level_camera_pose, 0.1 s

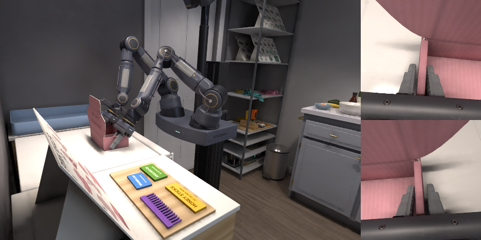R -425 400 1110, -52 77 -37, -59 0 81, 19. L -300 399 941, -52 76 -39, -60 0 80, 16. Base. Camera 1271, 1 27 96, 100 -5 0
R394600528448577463441500581019 L425600485448576461440500580016 B500500500

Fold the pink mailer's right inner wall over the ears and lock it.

R394603527447575461441500581024 L425601485448576461440500580016
